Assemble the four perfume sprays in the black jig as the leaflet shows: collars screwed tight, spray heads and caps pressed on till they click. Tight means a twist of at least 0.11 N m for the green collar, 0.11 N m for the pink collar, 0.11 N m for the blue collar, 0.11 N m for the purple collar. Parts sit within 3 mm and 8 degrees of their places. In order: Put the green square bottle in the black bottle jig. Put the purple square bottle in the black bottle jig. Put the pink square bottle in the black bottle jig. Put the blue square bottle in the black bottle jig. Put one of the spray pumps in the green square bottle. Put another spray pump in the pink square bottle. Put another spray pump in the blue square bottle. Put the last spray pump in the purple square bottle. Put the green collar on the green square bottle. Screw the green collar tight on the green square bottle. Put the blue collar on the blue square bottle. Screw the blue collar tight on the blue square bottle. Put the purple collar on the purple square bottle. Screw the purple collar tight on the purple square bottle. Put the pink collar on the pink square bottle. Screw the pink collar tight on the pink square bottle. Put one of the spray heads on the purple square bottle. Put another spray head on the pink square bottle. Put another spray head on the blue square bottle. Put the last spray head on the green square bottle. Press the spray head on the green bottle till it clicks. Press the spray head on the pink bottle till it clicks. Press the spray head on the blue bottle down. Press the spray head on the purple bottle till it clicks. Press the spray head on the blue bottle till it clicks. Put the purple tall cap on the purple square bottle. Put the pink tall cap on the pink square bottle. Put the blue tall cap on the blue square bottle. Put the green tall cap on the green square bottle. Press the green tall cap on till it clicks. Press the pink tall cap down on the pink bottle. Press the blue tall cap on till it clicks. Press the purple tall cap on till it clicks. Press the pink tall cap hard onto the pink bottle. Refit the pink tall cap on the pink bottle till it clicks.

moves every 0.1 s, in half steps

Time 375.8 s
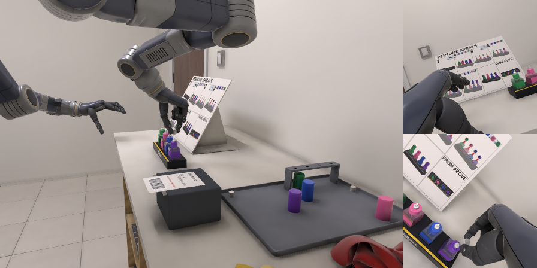C514 R478551455505600503585494552002t515534625i516556626m507545563r490543556l478542551e514480396 L408559523573566484433566468096t515512623i521394624m504394625r487393622l472396602e360530452

R499508502502500501500
R500508500
R501506498
R499504497
R496504498
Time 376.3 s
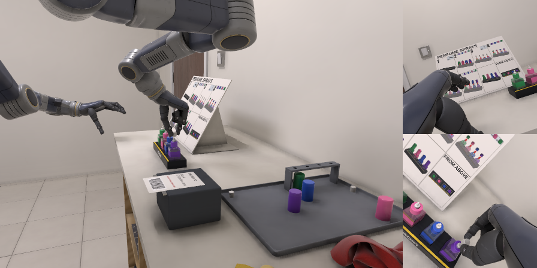C514 R478553456505600504585494552002t515534625i516556626m507545563r490543556l478542551e514481396 L408559523573566484433566468096t515512623i521394624m504394625r487393622l472396602e360530452

R497502496
R500500496
R502500496
R503500499
hold
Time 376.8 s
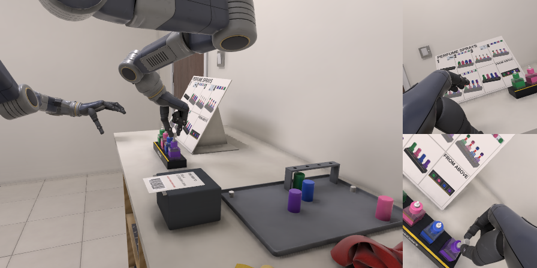C514 R479554456505600504585494552002t515534625i516556626m507545563r490543556l478542551e514482395 L408559523573566484433566468096t515512623i521394624m504394625r487393622l472396602e360530452

R500498500
R497498501
R496500500
hold
R497500496
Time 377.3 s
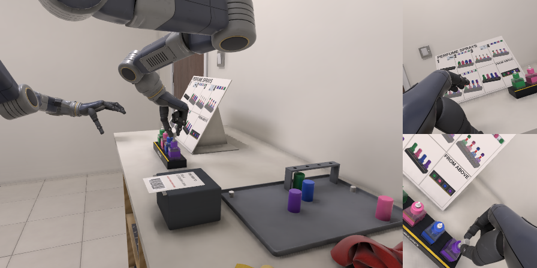C514 R478554456505600504585494552002t515534625i516556626m507545563r490543556l478542551e513482396 L408559523573566484433566468096t515512623i521394624m504394625r487393622l472396602e360530452

R498500495
R501500494
hold
R503500499e498494504
hold
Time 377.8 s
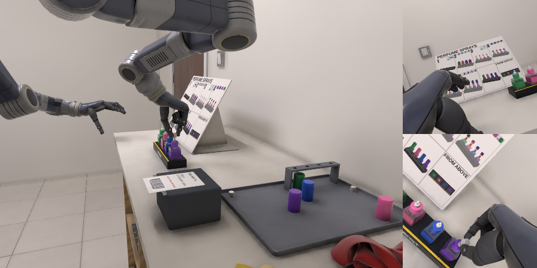C514 R478554456505600504585494552002t515533625i516556625m507545563r490543556l478542551e514482396 L408559523573566484433566468096t515512623i521394624m504394625r487393622l472396602e360530452

R498500499
hold
R498500499
hold
hold
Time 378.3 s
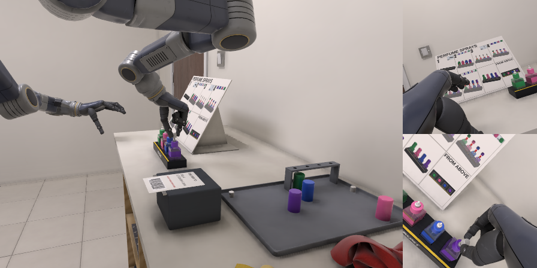C514 R478554456505600504585494552002t515533625i516556625m507545563r490543556l478542551e513481396 L408559523573566484433566468096t515512623i521394624m504394625r487393622l472396602e360530452

Rt502507498i501493498
Rt500502499i500498499
Rt500499500i500501500
Rt500498500i500502500
Rt500497500i500503500
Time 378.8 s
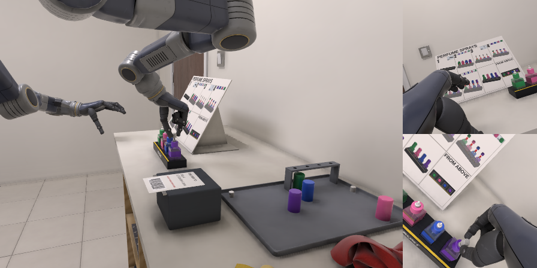C514 R478554456505600504585494552005t515531625i516558626m507545563r490543556l478542551e513481396 L408559523573566484433566468096t515512623i521394624m504394625r487393622l472396602e360530452

Rt500496500i499504500
Rt500495500i499507500m500498503r500498504l500498504
Rt500497500i499506500m500499504l500499503
Rt500500499m500500506r500498507l501498506
Rt500501500m500500504r500500504
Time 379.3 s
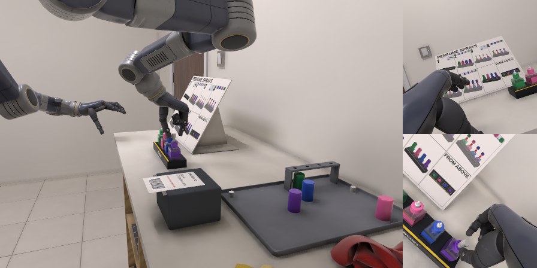C514 R478554456505600504585494552013t515527624i515566626m507544568r490541562l479539556e513481396 L408559523573566484433566468096t515512623i521394624m504394625r487393622l472396602e360530452

Rt500501500m500498505r500500502l500500503
R499498497m500499505r500500502l500500502
R501494494500502500500m500499503r500499503l500500502
R510482481500508500500m500501502r500500502
R523470465500516500500t500501500i500499500r500500502
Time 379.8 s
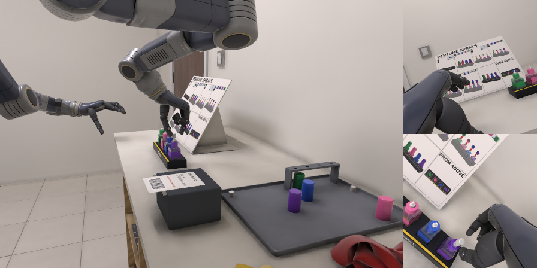C514 R480552453505600504587494549012t515528625i515566626m507543573r490540565l478539559e514481395 L408559523573566484433566467096t515512623i521394624m504394625r487393622l472396602e360530452

R538474441500528500500e519490460
R551486421500540500500t500502500e520496449
R559496409500550500500t500501500i500499500e521504439
R562498404498558499500t500501500i500499500e519512433
R562500404498562499500i500499500e515512433
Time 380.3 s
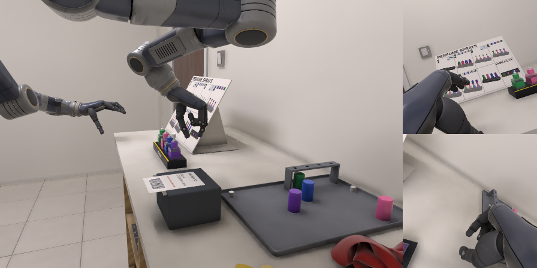C514 R493549434506600502599494513010t515529625i515565626m507543574r490540566l478539559e520481379 L408559523573566484433566468096t515512623i521394624m504394625r487393622l472396602e360530452

R561500406498562499500t500502500i500498500e511490440
R563500406497564501500t500501500e509482435
R563502406497564501500e508478429
R559512409498558499500e504478432
R555526418500552500500e498492440
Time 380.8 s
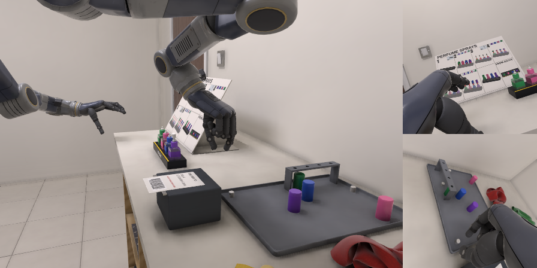C514 R512551406505600497588494452007t515531625i516563626m507543574r490540566l478539559e522477360 L408559523573566484433566468096t515512623i521394624m504394625r487393622l472396602e360530452

R539546439500542500500e496516460
R523558460498530499500
R512556481498518499500
R504546493500510500500
R499524497
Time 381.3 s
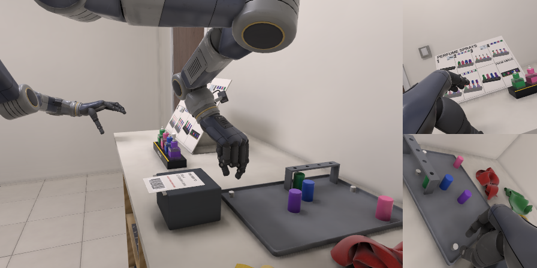C514 R517564399504600496576494435007t515531625i516563626m507543574r490540566l478539559e521484354 L408559523573566484433566467096t515512623i521394624m504394625r487393622l472396602e360530452

R496506498500502500500
hold
hold
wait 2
R501514498
R501532498
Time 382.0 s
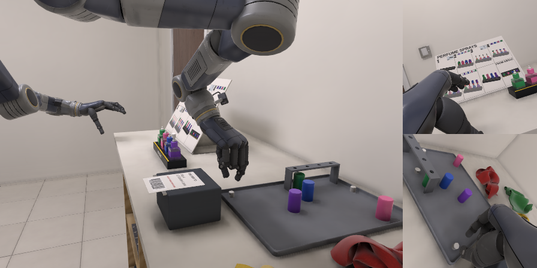C514 R517566399504600496575494434007t515531625i516563626m507543574r490540566l478539559e521485354 L408559523573566484433566468096t515512623i521394624m504394625r487393622l472396602e360530452

R500538500
R500536500501500498500e497518514
R498532499e498512517
R496524498e498512508
R498510499
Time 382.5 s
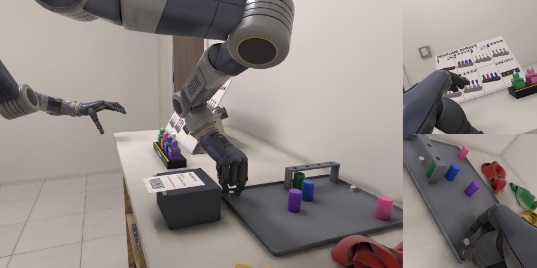C514 R517575399505600496575494434007t515531625i516563626m507543574r490540566l478539559e520490357 L408559523573566484433566468096t515512623i521394624m504394625r487393622l472396602e360530452

hold
hold
Rt500505500i500494500
hold
Rt500505500i501494500
Rt500502499
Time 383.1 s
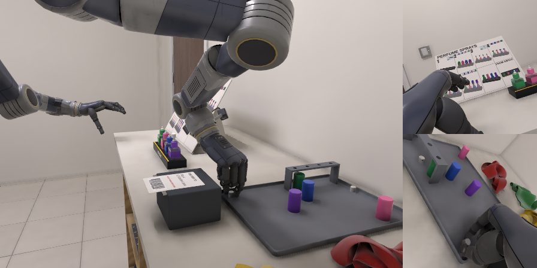C514 R517576399505600496575494434002t515534625i516559626m507543574r490540566l478539559e520490357 L408559523573566484433566468096t515512623i521394624m504394625r487393622l472396602e360530452

R498500499t500506498i501493498m500500499r500500499l500500499
Rt501509497i502490496m500500497r500500497l501500497
Ri501491496
Rt501511497i501491497m500500497r500500497l501501497
Rt501509498i501493498m500500497r500500497
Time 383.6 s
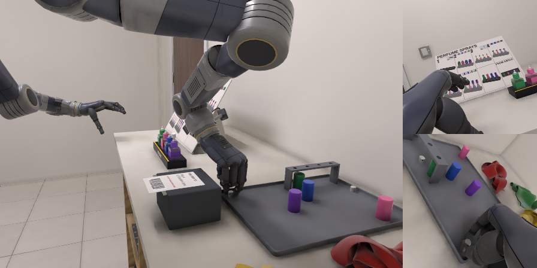C514 R517576399505600496575494434001t515534624i516557625m507544571r490540563l479540556e520490357 L408559523573566484433566468096t515512623i521394624m504394625r487393622l472396602e360530452

Rt501506499i501495499m500500497r500500497l500500498
Rt501505499m500500497l500500498
Rr499501498
Rr499501499
R496486503500498500500
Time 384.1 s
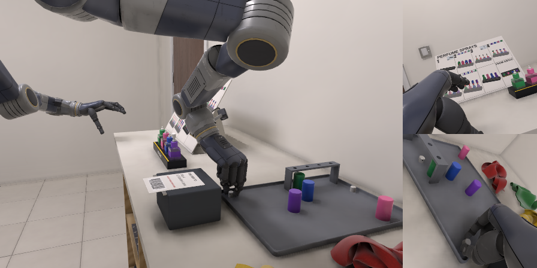C514 R517576399505600496575494434001t515535625i516558626m507544567r490541560l479540554e520490357 L408559523573566484433566468096t515512623i521394624m504394625r487393622l472396602e360530452

R493460510m500500501r500500501l500500501
R482440526500492500500
R470432548498484499500e506476544
R457436568498476499500e505476568
R450444582500470500500t502507498i501493498r500501499e498484580
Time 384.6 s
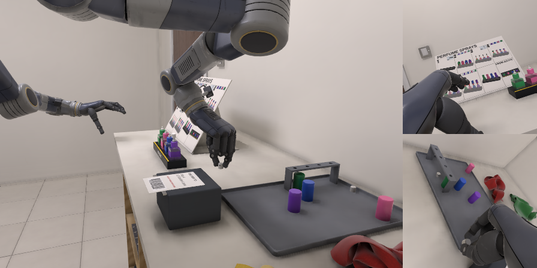C514 R510560412505600496584494446001t515535625i516558626m507544568r490541561l478540555e521485365 L408559523573566484433566468096t515512623i521394624m504394625r487393622l472396602e360530452

R446452589500464500500t502508498m500500499l501500499e493486587
R444458593500462500500t502509497i501492497m500500498r500501498e486486592
R443464595500460500500t502508498r500501498l500501498e479464600
R442472594502456501500t502507498i501493498e471454598
R441480595502456501500t502506498i501495498e469468585
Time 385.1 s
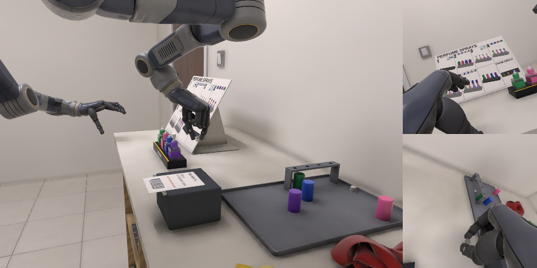C514 R494550438506600498598493481001t516535625i516558626m507544566r490542558l478541553e517477390 L408559523573566484433566468096t515512623i521394624m504394625r487393622l472396602e360530452

R443486596500456500500t501505499i500495499m500500501r500499501l501500501e463484578
R442490598500456500500t501506498i500494498l501499501e460494572
R442494598502458501500t501507498i501493498e459492564
R443498596502460501500t501508498i501492498m500500499e453496563
R443500595502464501500t501509497i501491497r500501499l500501499e455500555
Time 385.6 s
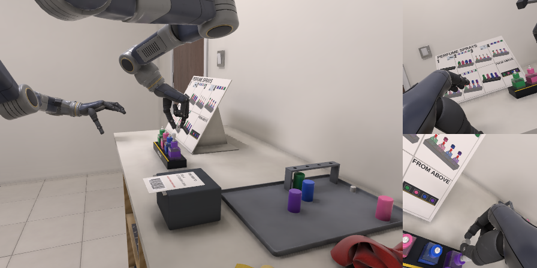C514 R478549465506600500598494520001t516535625i516558626m507544566r490541559l479540554e505474409 L408559523573566484433566468096t515512623i521394624m504394625r487393622l472396602e360530452

R447500587502470501500t501510497i501490497m500501498r500501498e452506552
R455502576503478499500m500501498l500501498e457508543
R466506561503484499500m500501498r500501498e462520534
R475512543502490501500
R484514526502494501500
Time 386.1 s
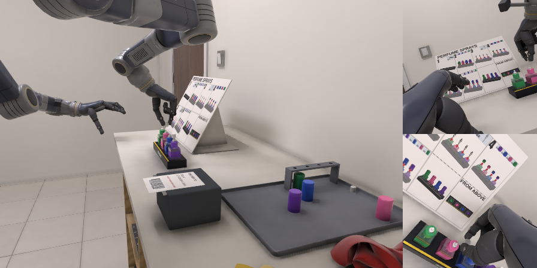C514 R468551483506600502593494536001t516535624i516557626m507545564r490543557l478541551e495477420 L408559523573566484433566468096t515512623i521394624m504394625r487393622l472396602e360530452

Rt501508498i501492497
Rt501505499i501494498m500499501r499500501
Ri501495499m499499502r500499502l500499502
Rm499499503
Ri501495498r500499502l501499502
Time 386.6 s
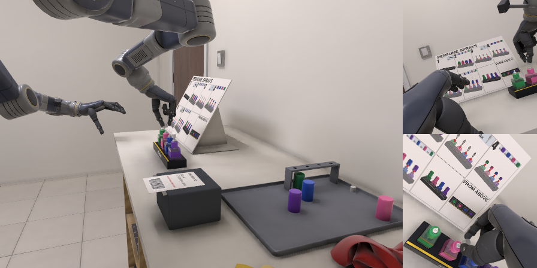C514 R468551483506600502593494536001t516535625i516558626m506544566r490542559l478541553e494478421 L408559523573566484433566468096t515512623i521394624m504394625r487393622l472396602e360530452

hold
R500502500
R502506501499500502500
R501508498
R501506498
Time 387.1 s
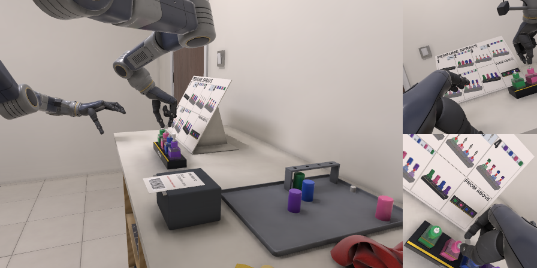C514 R468553484505600502593495536001t516534625i516558626m506544567r490541560l479540554e494479421 L408559523573566484433566468096t515512623i521394624m504394625r487393622l472396602e360530452

R499504497
hold
R500500496
hold
R502500496
R504500497
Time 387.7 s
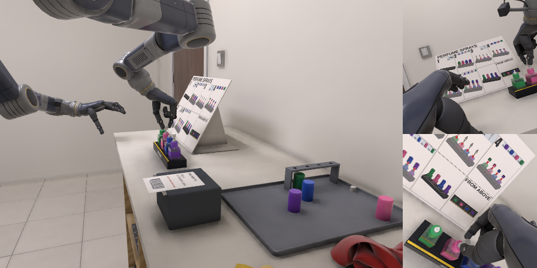C514 R468553483505600502593494537001t516534625i516558626m506544567r490541560l479540554e494479420 L408559523573566484433566468096t515512623i521394624m504394625r487393622l472396602e360530452

R503500499
R500500500
R497500501
R496500498
hold
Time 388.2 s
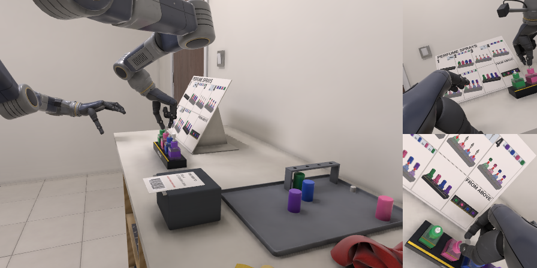C514 R468554484505600502593494537001t516534625i516558626m506544567r490541560l479540554e493480421 L408559523573566484433566468096t515512623i521394624m504394625r487393622l472396602e360530452

R498498495
hold
R503500495
hold
hold
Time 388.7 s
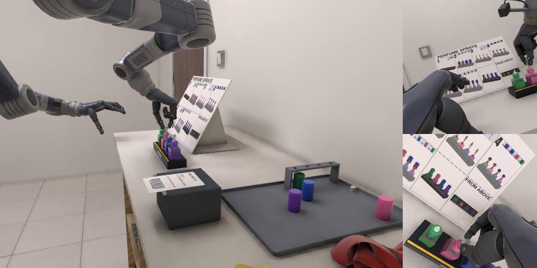C514 R468554483505600502593494537001t516534625i516557625m506544567r490541560l479540554e494480420 L408559523573566484433566468096t515512623i521394624m504394625r487393622l472396602e360530452

R501500498
R500502500
hold
hold
hold
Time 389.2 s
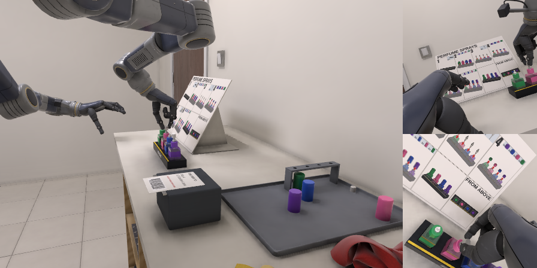C514 R468554484505600502593494537001t516534625i516557625m506544567r490541560l479540554e493480421 L408559523573566484433566468096t515512623i521394624m504394625r487393622l472396602e360530452

Rt500503499i500498499m500500501
Rt499500500i500499500m500500501
Rt500498500i500501500m500500499
Rt500497500i500503500m500500499
Rt501496500i500504500
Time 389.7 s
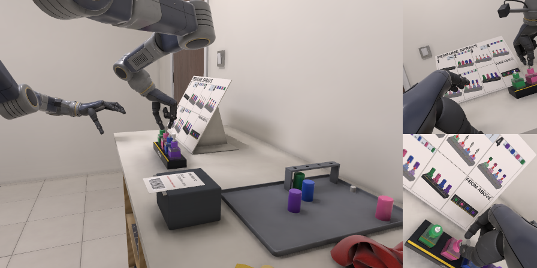C514 R468554484505600502593494536005t516532625i516559625m506544567r490541560l479540554e493480421 L408559523573566484433566468096t515512623i521394624m504394625r487393622l472396602e360530452

Ri499504500
Rt500498500
Rt499500500m500499503r500500502l500500502
Ri500501500m500499505r500498503l500500503
R499496497m500500505r500498504l500500503
R499480497t500501499
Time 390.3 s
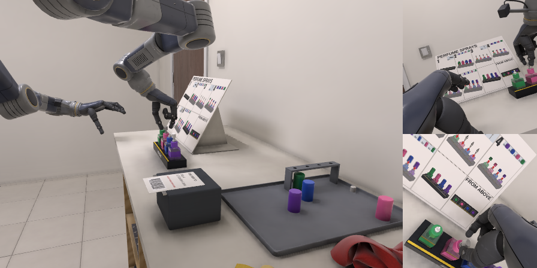C514 R468554484505600502593494536008t515529625i516563625m506543571r490540562l479540556e493480421 L408559523573566484433566468096t515512623i521394624m504394625r487393622l472396602e360530452

R499452497500502500500m500500502r500500502l500500502
R519442485500506500500m500500502r500500502e517468489
R556454462503512499500e545468462
R587472442504518500500i499501500r500501501l500499501e564478439
R602488434504522502500r500501501e565486428
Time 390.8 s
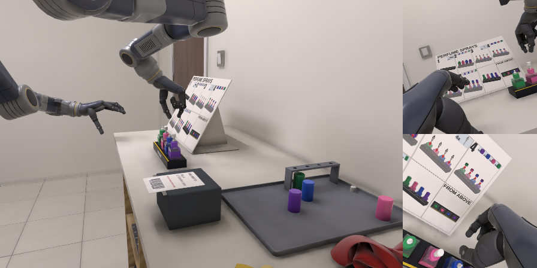C514 R476543479506600503595494530008t516530624i516563625m506543574r490539565l478540559e502473413 L407559524573566484433566467096t515512623i521394624m504394625r487393622l472396602e360530452

R606496432504524502500t499499500e561494423
R604498431504526500500e554494420
R603498430504528500500l501500500e546496420
R603498432504530500500e537496420
R603500432506532501500i500501500e532496422
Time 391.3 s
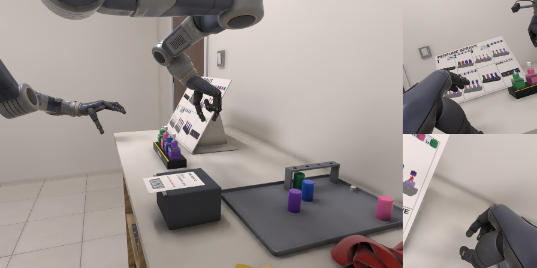C514 R504542461505600506600494506009t515530624i515564625m506543574r490540566l479539559e517471390 L408559523573566484433566468096t515512623i521394624m504394625r487393622l472396602e360530452

R602500431507532499500e524496424 Le500498504
R602498431505532498500t500499500e518496431
R602500431505534498500e514502431
R603498432506534497500i500501500e509500439
R603498432506534497500e506500446
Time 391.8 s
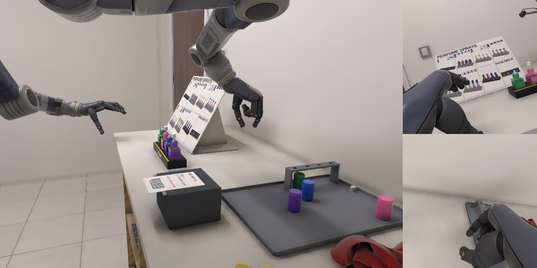C514 R536543441509599510596494472010t515529624i515565625m506544574r490540566l479539559e522470370 L408559523573566484433566467096t515512623i521394624m504394625r487393622l472396602e360531452

R602496431506534497500e503498452
R600500431506534497500e502508454
R601498433506532497500e500506466
R601498433505532496500e500506475
R601500433505530496500e500512479
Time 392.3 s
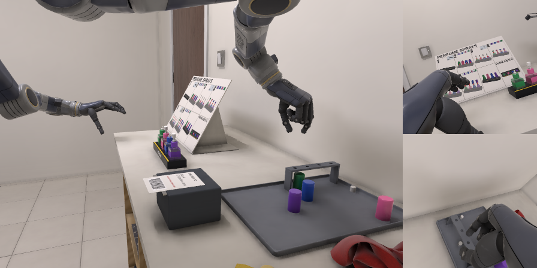C514 R565543423515598512582494443011t515529624i515565625m506544574r490540566l479539559e522471358 L408559523573566484433566467096t515512623i521394624m504394625r487393622l472396602e360530452

R601500433505528496500e500510487
R595514435505526496500e501516498
R586536444503524495500 Le499498506
R565560458502520496500
R538576475502516496500
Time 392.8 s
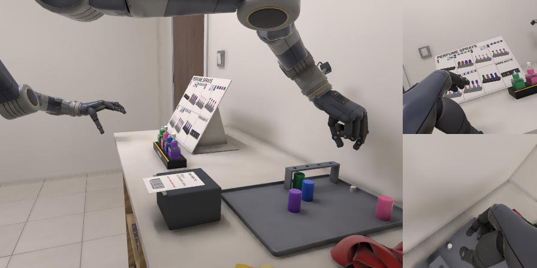C514 R588548408520597511568494427011t515529624i515565625m506544574r490540566l479539559e522477358 L408558523573566484433566468096t515512623i521394624m504394625r487393622l472396602e360530452

R514576487502512496500
R502562496
R498540499499504497500
R496516498
hold
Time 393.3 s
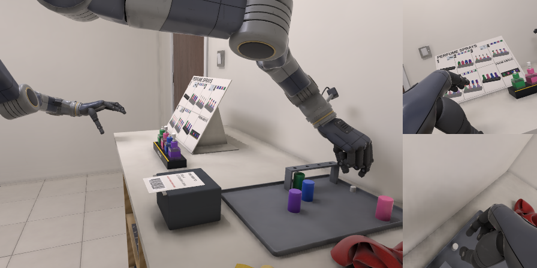C514 R593565405522597510561494421011t515529624i515565625m506544574r490540566l479539559e521487363 L408559523573566484433566468096t515512623i521394624m504394625r487393622l472396602e360530452

R496498500
hold
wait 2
R495498502
hold
R496496500
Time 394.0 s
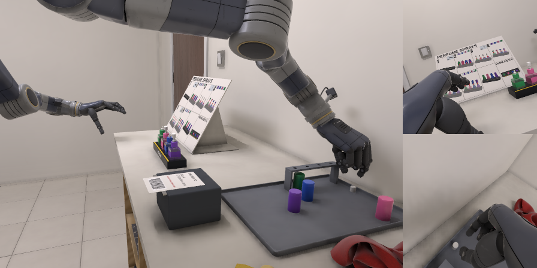C514 R592565406523597510561494421011t515529624i515565625m506544574r490540566l479539559e521487363 L408559523573566484433566468096t515512623i521394624m504394625r487393622l472396602e360530452

hold
hold
R503514499i500499500
R508532502502498501500t501504499i501495499m500500499r500500499l500500499
R507542504t501499500i500499500m500500501r500499500l500500501
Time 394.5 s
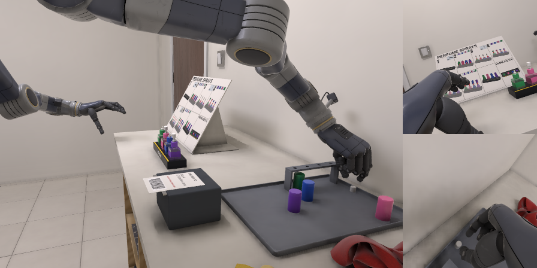C514 R593568406522597510562494422009t515529624i516563625m506544574r490540566l479539559e520490365 L408559523573566484433566468096t515512623i521394624m504394625r487393622l472396602e360530452

R508540502t500500501m500500501r500499500l500500501
R505532503r500500501
R504522502r500501500
R500512500
R498504499
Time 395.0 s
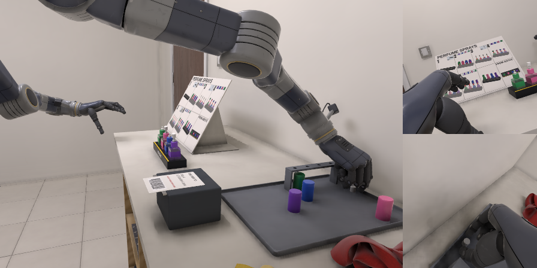C514 R595576407522597511562495422009t515530625i516564625m506544575r490540566l479539560e518495369 L408559523573566484433566468096t515512623i521394624m504394625r487393622l472396602e360530452

hold
Rt500505500i500496500
Rt500506500i500495500
Ri500495500
Rt501507499i501495500
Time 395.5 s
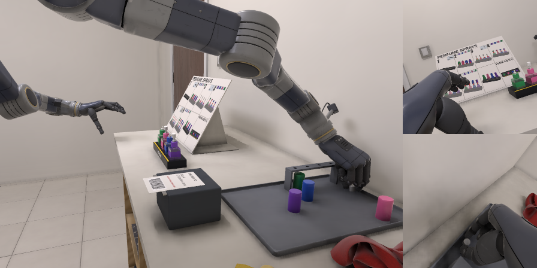C514 R595575407522597511562495422004t514532625i516559626m506544575r490540566l479539560e518495370 L407559523573566484433566467096t515512623i521394624m504394625r487393622l472396602e360530452

Rt501508499i501495500
Rt501505499i500498500
Rt501508498i500495498m500500499r500500499l500500499
Rt502512496i501491496m500500497r500500497l500500497
Rl501500497
